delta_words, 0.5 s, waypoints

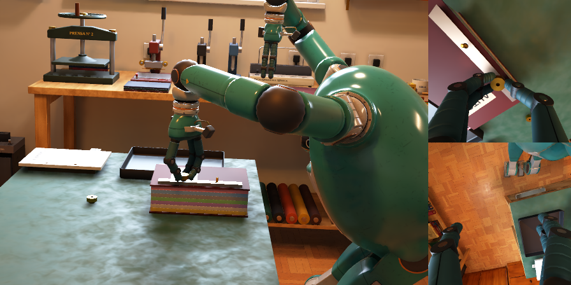R 190 257 1931, 0 100 0, -22 0 -98, 126, tips 0 -75 146, 12 74 147, -12 74 147. L -51 440 1391, 0 100 0, -68 0 -74, 14, tips 0 16 144, 12 -15 146, -12 -17 146. Base. Camera 538, 1 25 97, 100 -5 0

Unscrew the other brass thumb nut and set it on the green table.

R right 0 L right 1 up 1 tipaway 1 ccw 63 tipleft 1 close 14t500482492i500515494m500515494 B500500500
